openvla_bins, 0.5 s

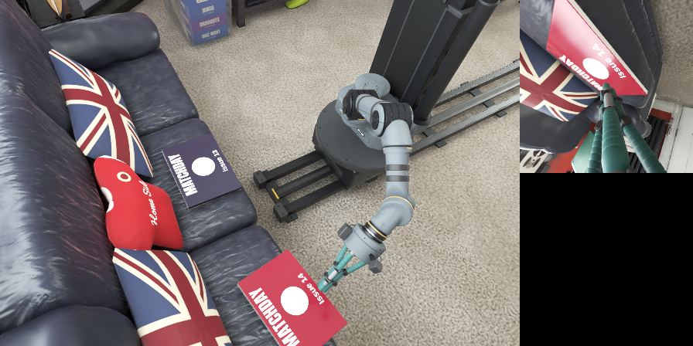R 177 316 957, -60 76 24, 50 12 86, 2. Base. Camera 1443, 1 -54 -84

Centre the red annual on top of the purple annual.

128 128 128 128 128 128 0 106 128 128
